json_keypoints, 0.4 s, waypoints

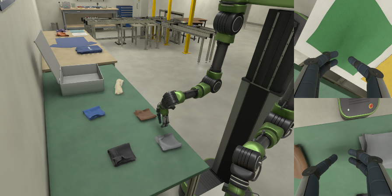R 434 -256 57, 0 2 -100, 5 100 2, 26, tips 0 -22 145, 12 21 147, -12 21 146. L 518 343 92, 0 0 -100, 85 53 0, 24, tips 0 21 145, 12 -20 146, -12 -20 146. Base. Camera 1002 522 817, -43 -75 -51, -88 47 4
{"right": {"points": [434.8, -258.5, 177.4, 433.2, -278.8, 57.0, 435.7, -232.9, 58.0], "thumb": [0.0, -22.2, 145.5], "index": [11.5, 20.8, 146.5], "middle": [-11.5, 20.7, 146.5]}, "left": {"points": [517.4, 342.9, 212.2, 536.3, 354.4, 92.2, 498.8, 331.3, 92.2], "thumb": [0.0, 21.2, 145.2], "index": [11.5, -19.9, 146.4], "middle": [-11.5, -19.9, 146.4]}, "base": [0.0, 0.0, 0.000]}

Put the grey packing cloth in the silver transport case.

{"right": {"points": [448.5, -300.3, 206.8, 447.9, -327.7, 86.8, 448.4, -273.0, 86.8], "thumb": [0.0, -26.2, 145.5], "index": [11.5, 25.8, 146.5], "middle": [-11.5, 24.7, 146.5]}, "left": {"points": [517.5, 343.0, 212.1, 536.4, 354.4, 92.1, 498.9, 331.3, 92.1], "thumb": [0.0, 21.3, 145.2], "index": [11.5, -20.1, 146.4], "middle": [-11.5, -19.2, 146.3]}}
